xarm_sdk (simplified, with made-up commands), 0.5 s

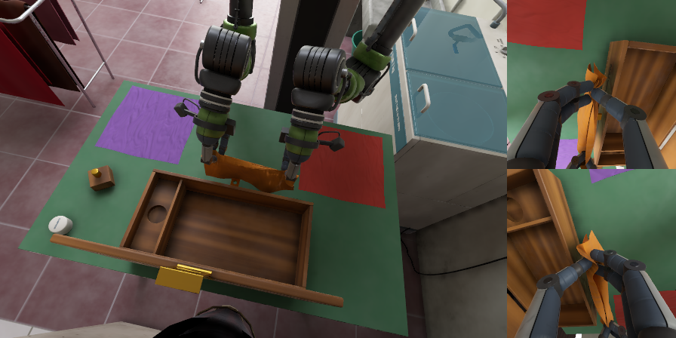R 538 -182 130, 7 -1 -100, -99 13 -7, 0, tips 0 -7 145, 12 7 145, -12 6 145. L 534 -3 131, 7 1 -100, 100 1 7, 0, tips 0 8 145, 12 -5 145, -12 -6 145. Base. Camera 833 -68 651, -48 -3 -88, -20 98 8
right.set_servo_cartesian([537.9, -182.0, 129.9, -175.7, 0.1, -97.5])
right.set_gripper_position(0)
right.move_thumb(0.0, -7.3, 144.7)
right.move_index(11.5, 6.7, 145.2)
right.move_middle(-11.5, 5.8, 144.7)
left.set_servo_cartesian([534.3, -2.8, 131.1, 175.9, -0.2, 90.9])
left.set_gripper_position(0)
left.move_thumb(0.0, 8.1, 145.1)
left.move_index(11.5, -5.5, 144.6)
left.move_middle(-11.5, -6.2, 144.9)
base.move(0.0, 0.0, 0.0)

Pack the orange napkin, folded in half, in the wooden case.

right.set_servo_cartesian([630.5, -181.1, 97.6, -179.1, 0.0, -97.7])
right.move_thumb(0.0, -6.0, 144.2)
right.move_index(11.5, 4.5, 144.2)
right.move_middle(-11.5, 4.1, 144.1)
left.set_servo_cartesian([627.8, -1.8, 99.5, 179.8, 0.0, 90.7])
left.move_thumb(0.0, 6.5, 144.5)
left.move_index(11.5, -4.7, 144.8)
left.move_middle(-11.5, -4.2, 144.1)
base.move(0.1, 0.0, 0.0)
